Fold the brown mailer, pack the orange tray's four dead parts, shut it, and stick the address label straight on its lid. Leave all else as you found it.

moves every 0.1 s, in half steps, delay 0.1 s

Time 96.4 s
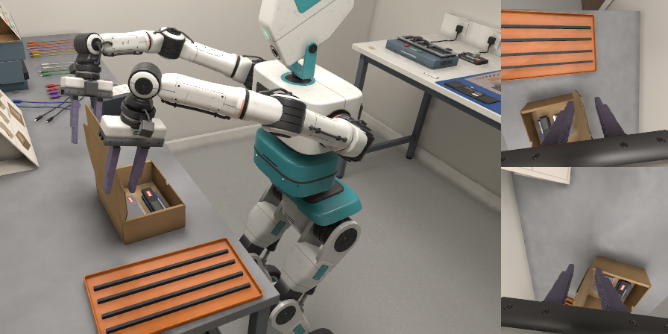C533 R398674533499590456583525550046e443626621 L438662465475596492417475450045e526615480

R532516514 L549520531
R517508506
R502502502 L505504505
Le499496504
R500498500500500498493 L500500502502502498493
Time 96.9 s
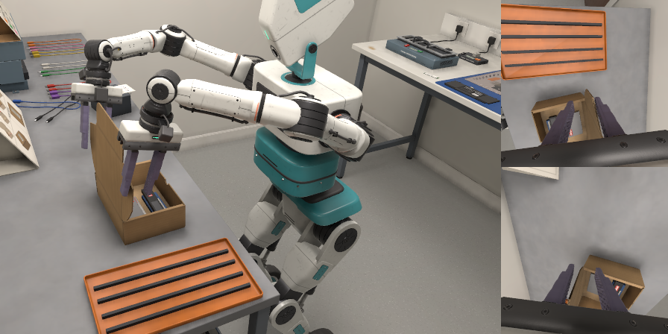C533 R403678535499590456583525550046e443627628 L445666470474596493418474449045e537612471

L500500500
L500502500500500500500
hold
R500500500500500500493
L500500500500500500493
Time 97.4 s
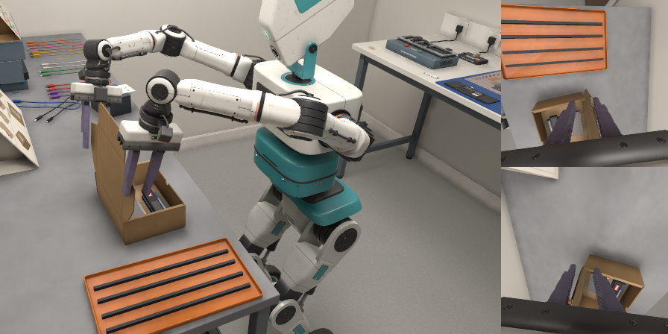C533 R403677535500590456583525550032e443627627 L445666470475597493417475450038e537611472

R500500500500500500493
L500500500500500500493
R500500500500500500493
L500500502500500500493
R500500500500500500493
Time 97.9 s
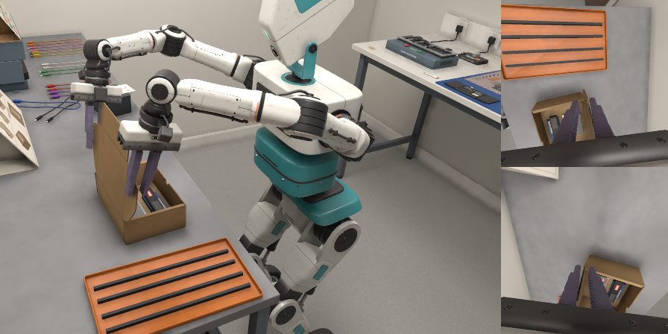C533 R403677535500590456583525550018e443627627 L445665470475596493417475450018e537611472

L500500500500500500493
R500500500500500500496
L500500500500500500496
R500500500500500502497
L500500500500500500497
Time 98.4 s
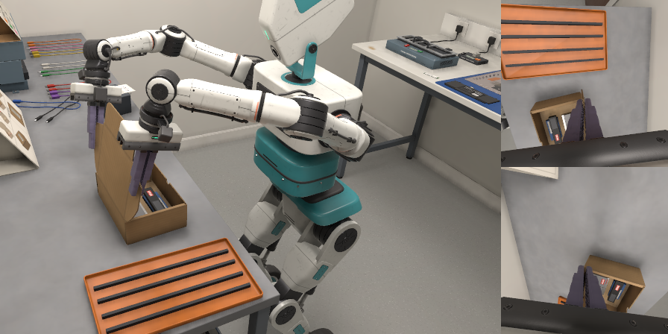C533 R403677535500590456583524550003e443627627 L445666470475597493417475450004e537611472

L500500500
hold
R502500502498508498500 L502500502502492502500
R509502505493524497500 L507502505505476503500
R513504506492534497500 L509502509507466505504
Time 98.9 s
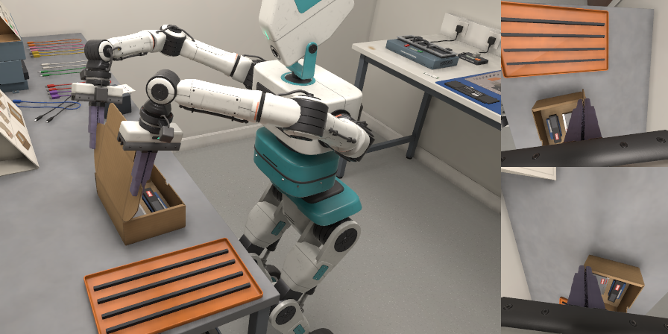C533 R403678535498589455586524546003e443627628 L446666470475597493420475445002e537611472

R517502506491538495500 L511502508509462505500
R517504504491538495500 L510504511509462505500
R517504504491538495500 L510504511509462505500
R516504502491538495500e511480523 L508504511509462505500
R516504500491538495500 L508504513509462505500e509484507
